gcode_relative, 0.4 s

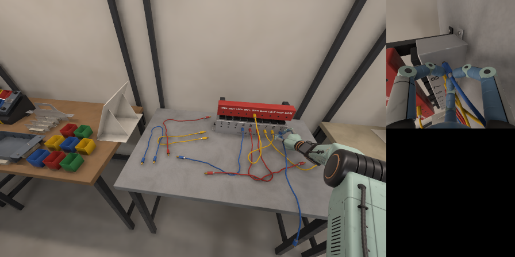R 799 -193 917, 88 26 -39, -47 48 -74, 13, tips 0 -20 132, 11 7 133, -9 5 133. Base. Camera 53 222 1565, 75 11 -66, 14 -99 0

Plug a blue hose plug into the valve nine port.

G91 G1 X12.5 Y0.3 Z-1.6 A0.0 B0.0 C0.0 S0.0
M100 (thumb) 0.0 4.2 -1.7
M100 (index) -6.9 -4.9 -3.9
M100 (middle) 2.7 -2.1 -3.4
M100 (base) -0.3 0.1 0.0
